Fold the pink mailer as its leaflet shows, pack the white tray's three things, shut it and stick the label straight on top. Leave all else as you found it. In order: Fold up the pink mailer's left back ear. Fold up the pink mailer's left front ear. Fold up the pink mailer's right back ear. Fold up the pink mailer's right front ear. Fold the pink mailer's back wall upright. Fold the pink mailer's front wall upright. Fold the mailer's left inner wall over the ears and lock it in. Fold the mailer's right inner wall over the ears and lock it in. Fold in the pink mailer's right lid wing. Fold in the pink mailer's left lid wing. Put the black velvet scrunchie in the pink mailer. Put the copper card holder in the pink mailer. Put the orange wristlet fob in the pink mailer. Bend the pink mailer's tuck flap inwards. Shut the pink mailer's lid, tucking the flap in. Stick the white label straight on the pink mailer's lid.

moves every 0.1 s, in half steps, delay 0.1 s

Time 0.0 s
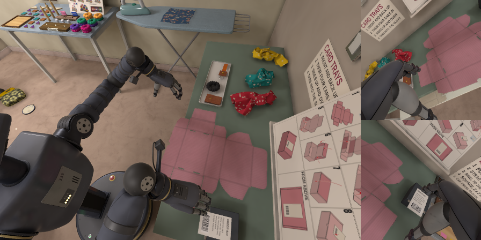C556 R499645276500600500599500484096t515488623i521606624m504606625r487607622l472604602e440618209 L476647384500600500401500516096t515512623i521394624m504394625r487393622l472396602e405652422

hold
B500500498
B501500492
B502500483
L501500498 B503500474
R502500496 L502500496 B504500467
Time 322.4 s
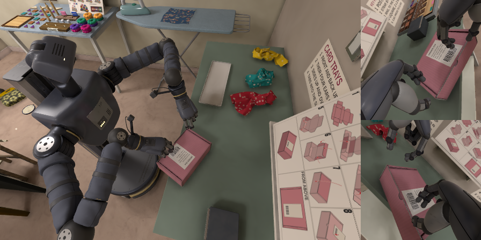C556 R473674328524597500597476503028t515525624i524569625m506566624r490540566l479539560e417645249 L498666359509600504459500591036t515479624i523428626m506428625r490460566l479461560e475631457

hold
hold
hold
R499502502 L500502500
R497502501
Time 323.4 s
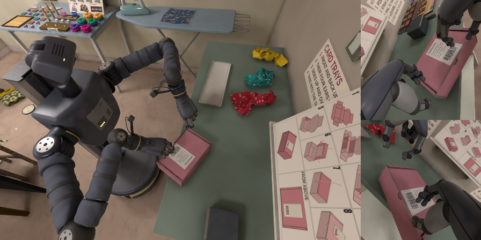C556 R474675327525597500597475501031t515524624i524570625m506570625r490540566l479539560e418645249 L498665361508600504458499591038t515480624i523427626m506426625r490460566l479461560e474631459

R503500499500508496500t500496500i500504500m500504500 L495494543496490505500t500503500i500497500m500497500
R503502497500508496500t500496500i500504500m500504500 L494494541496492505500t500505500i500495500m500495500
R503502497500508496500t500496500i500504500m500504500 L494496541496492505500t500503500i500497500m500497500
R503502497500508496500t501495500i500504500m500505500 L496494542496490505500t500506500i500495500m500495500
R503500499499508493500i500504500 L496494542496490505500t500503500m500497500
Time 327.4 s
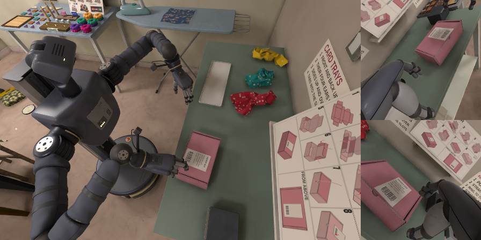C556 R484665304530595499595470495080t515499624i524594626m506595625r490540566l479539560e403640241 L493660395497600492435504576079t515500625i523406626m506406625r490460566l479461560e452636489

R457476446504476523500
R460478451504478521500
R475486470503486514500
hold
R500500500
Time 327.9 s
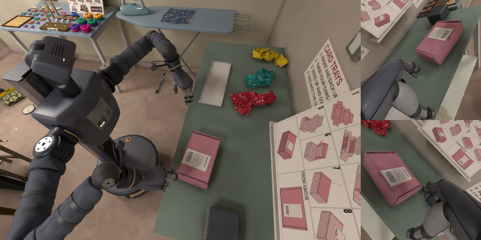C556 R474660293513599505598486511080t515499624i524594626m506595625r490540566l479539560e386639236 L493660395497600492435504576079t515500625i523406626m506406625r490460566l479461560e452636489

hold
hold
hold
hold
R500500500
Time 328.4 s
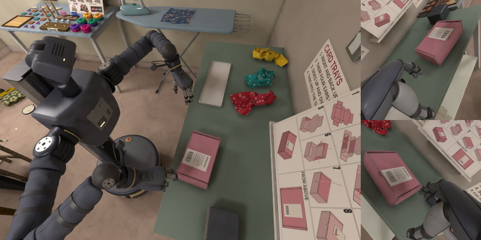C556 R474660293513599505598486511080t515499624i524594626m506595625r490540566l479539560e386639236 L493660395497600492435504576079t515500625i523406626m506406625r490460566l479461560e452636489

hold
hold
hold
hold
hold
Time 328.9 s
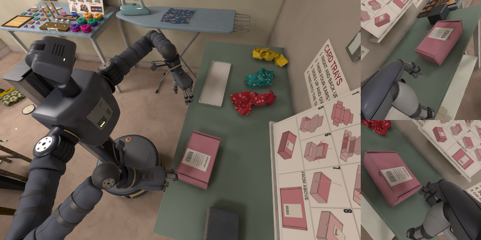C556 R474660293513599505598487511080t515499624i524594626m506595625r490540566l479539560e386639236 L493660395497600492435504576079t515500625i523406626m506406625r490460566l479461560e452636489

done
